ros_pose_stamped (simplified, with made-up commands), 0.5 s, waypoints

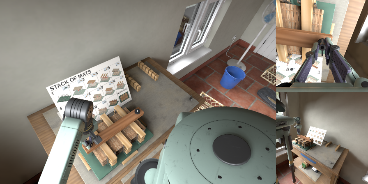R 521 -72 190, 0 0 -100, 37 93 0, 15. Base. Camera 294 171 891, 13 -64 -76, -94 -31 11
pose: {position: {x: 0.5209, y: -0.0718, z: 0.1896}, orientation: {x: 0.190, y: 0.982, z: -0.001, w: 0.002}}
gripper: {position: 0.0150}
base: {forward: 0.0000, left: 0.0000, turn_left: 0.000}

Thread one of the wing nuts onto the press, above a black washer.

pose: {position: {x: 0.5196, y: -0.0705, z: 0.1875}, orientation: {x: 0.542, y: 0.841, z: -0.002, w: 0.002}}
gripper: {position: 0.0000}
base: {forward: -0.0001, left: -0.0001, turn_left: 0.000}
